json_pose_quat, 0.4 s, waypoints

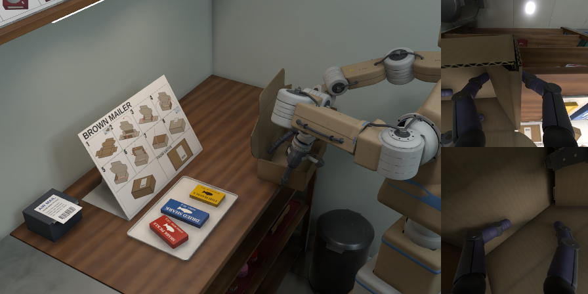R 526 23 21, 22 43 -88, 14 87 47, 77, tips 0 -14 143, 0 79 144. L 425 140 26, 22 11 -97, -35 94 3, 52, tips 0 16 146, 0 -53 146. Base. Camera -350 1149 1058, 59 -55 -58, -68 -73 0
{"right": {"position": [0.526, 0.023, 0.021], "rotation": [0.090, 0.092, 0.964, 0.233], "gripper": 0.077, "thumb": [0.000, -0.014, 0.143], "index": [0.000, 0.079, 0.144]}, "left": {"position": [0.425, 0.140, 0.026], "rotation": [0.119, -0.173, 0.977, 0.037], "gripper": 0.052, "thumb": [0.000, 0.016, 0.146], "index": [0.000, -0.053, 0.146]}, "base": [0.000, 0.000, 0.000]}

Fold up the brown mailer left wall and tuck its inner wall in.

{"right": {"position": [0.524, 0.023, 0.012], "rotation": [0.086, 0.097, 0.965, 0.230], "gripper": 0.097, "thumb": [0.000, -0.032, 0.148], "index": [0.000, 0.081, 0.143]}, "left": {"position": [0.424, 0.144, 0.025], "rotation": [0.111, -0.173, 0.976, 0.065], "gripper": 0.045, "thumb": [0.000, 0.007, 0.146], "index": [0.000, -0.053, 0.147]}}
